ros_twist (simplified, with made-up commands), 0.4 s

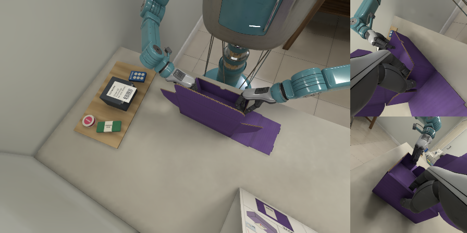R 447 -81 56, 1 21 -98, 3 98 21, 2, tips 16 35 123, 15 61 125, 7 44 67. L 429 150 57, 34 0 -94, 1 100 0, 0, tips 14 -39 124, 20 -52 126, 4 -52 124. Base. Camera 753 84 657, -28 -26 -93, -48 87 -10

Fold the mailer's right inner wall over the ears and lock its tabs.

right_twist: {linear: {x: -0.001, y: -0.002, z: -0.026}, angular: {x: -0.37, y: 0.01, z: 0.00}}
right_gripper: {position: 0.000}
right_thumb: {thumb_x: 0.001, thumb_y: 0.010, thumb_z: -0.005}
right_index: {index_x: 0.003, index_y: -0.011, index_z: -0.007}
right_middle: {middle_x: 0.000, middle_y: 0.000, middle_z: -0.003}
left_twist: {linear: {x: 0.000, y: 0.000, z: 0.000}, angular: {x: 0.00, y: 0.00, z: 0.00}}
left_gripper: {position: 0.000}
left_thumb: {thumb_x: 0.000, thumb_y: 0.000, thumb_z: 0.000}
left_index: {index_x: 0.000, index_y: 0.000, index_z: 0.000}
left_middle: {middle_x: 0.000, middle_y: 0.000, middle_z: 0.000}
cmd_vel: {linear: {x: 0.000, y: 0.000}, angular: {z: 0.000}}
